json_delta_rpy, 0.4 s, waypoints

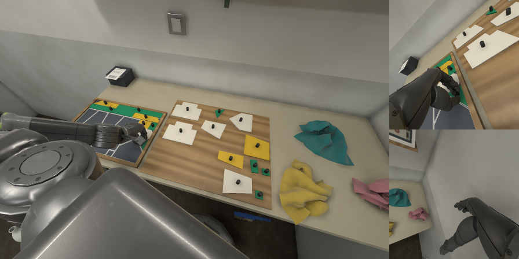R 347 -464 623, 0 0 -100, 87 -50 0, 96, tips 15 -12 123, 21 106 124, 4 106 125, -13 107 122, -28 104 102. L 240 448 28, 3 1 -100, -93 -36 -4, 9, tips 14 -34 124, 25 -55 126, 7 -59 125, -10 -43 56, -22 -42 51. Base. Head 33 52. Camera 53 41 601, 51 34 -79, 55 -84 0

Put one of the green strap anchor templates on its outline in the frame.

{"right": {"position": {"x": -0.6, "y": 0.9, "z": 0.5}, "rotation": {"roll": 0.0, "pitch": 0.0, "yaw": 0.3}}, "left": {"position": {"x": 21.8, "y": -18.7, "z": 30.0}, "rotation": {"roll": 0.0, "pitch": 0.0, "yaw": -0.5}, "grip": 0.29, "thumb": {"thumb_x": 0.9, "thumb_y": 7.9, "thumb_z": 0.1}, "index": {"index_x": -1.0, "index_y": -13.0, "index_z": 0.0}, "middle": {"middle_x": 0.0, "middle_y": -8.3, "middle_z": 0.0}, "ring": {"ring_x": 0.1, "ring_y": 2.1, "ring_z": 5.6}, "little": {"little_x": 0.8, "little_y": 2.0, "little_z": 4.9}}, "base": {"forward": 0.3, "left": 0.2, "turn_left": 0.0}}
